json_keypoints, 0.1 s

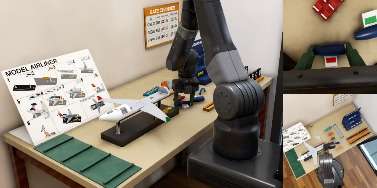R 426 -253 15, 17 -12 -98, -61 -79 0, 62. Base. Camera -334 923 596, 61 -71 -36, -77 -64 -4
{"arm": {"points": [406.4, -237.8, 132.3, 451.5, -220.3, 15.1, 401.3, -285.2, 14.8]}, "base": [0.0, 0.0, 0.000]}

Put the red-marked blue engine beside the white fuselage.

{"arm": {"points": [406.3, -238.0, 134.2, 448.3, -224.4, 16.9, 404.2, -281.4, 16.6]}}
